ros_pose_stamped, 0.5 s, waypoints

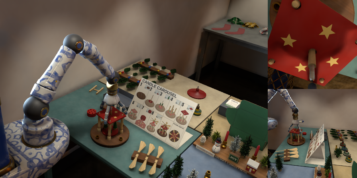R 520 -45 898, 1 0 -100, -12 -99 0, 142, tips 0 -88 143, 78 45 142, -77 44 142. Base. Camera -565 -992 1937, 69 51 -51, 63 -77 9
pose: {position: {x: 0.5196, y: -0.0448, z: 0.8978}, orientation: {x: -0.998, y: 0.062, z: -0.006, w: 0.001}}
gripper: {position: 0.1421}
thumb: {thumb_x: 0.0000, thumb_y: -0.0880, thumb_z: 0.1430}
index: {index_x: 0.0779, index_y: 0.0450, index_z: 0.1423}
middle: {middle_x: -0.0774, middle_y: 0.0443, middle_z: 0.1421}
base: {forward: 0.0000, left: 0.0000, turn_left: 0.000}

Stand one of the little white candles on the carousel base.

pose: {position: {x: 0.5196, y: -0.0448, z: 0.9297}, orientation: {x: -0.998, y: 0.062, z: -0.006, w: 0.001}}
thumb: {thumb_x: 0.0000, thumb_y: -0.0892, thumb_z: 0.1427}
index: {index_x: 0.0773, index_y: 0.0447, index_z: 0.1433}
middle: {middle_x: -0.0784, middle_y: 0.0450, middle_z: 0.1413}
base: {forward: 0.0001, left: 0.0001, turn_left: 0.000}
